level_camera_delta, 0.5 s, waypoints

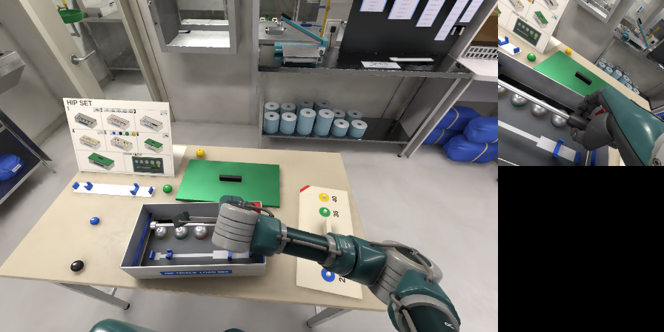R -68 541 273, -15 99 -1, 1 1 100, 20, tips 16 29 124, 23 64 125, 6 64 125, -10 43 56, -22 42 51. Base. Camera 693, 0 74 67, 100 0 0

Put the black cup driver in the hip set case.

R475570467500498500486t501518494i498490497m499491496r500500500l500500500 B500500500
